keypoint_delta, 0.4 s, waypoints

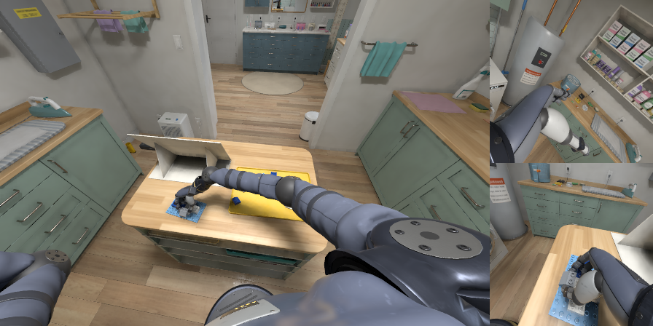R -265 667 329, -15 88 -45, -95 0 31, 15, tips 16 26 124, 15 68 125, 6 45 62, -10 43 56, -22 42 51. L -657 137 41, -66 29 69, 71 -4 70, 96, tips 15 12 123, 21 -106 124, 4 -106 125, -13 -107 122, -28 -104 102. Base. Head -23 47. Camera 706, 0 74 68, 100 0 0

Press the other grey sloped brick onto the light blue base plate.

R501514500485500505513500496t501514497i502486496m500500500r500500500l501499501 L500500500 B500500500
